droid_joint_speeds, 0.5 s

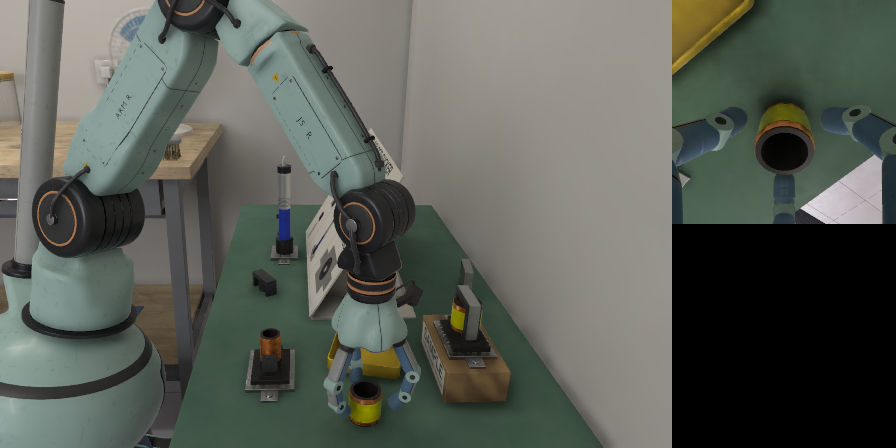R joints 59 21 113 15 41 38, 209 -383 38, 0 0 -100, -32 -95 0, 62, tips 0 -39 146, 34 19 147, -34 20 146. Torso joints 149. Base. Camera -166 -859 501, 52 78 -35, 83 -55 3

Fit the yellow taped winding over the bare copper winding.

[0.00, 0.00, 0.00, 0.00, 0.00, 0.00, 0.83, 0.000, 0.041, -0.006, -0.040, -0.024, -0.009, 0.039, -0.023, -0.008, 0.000, 0.000, 0.000, 0.000]
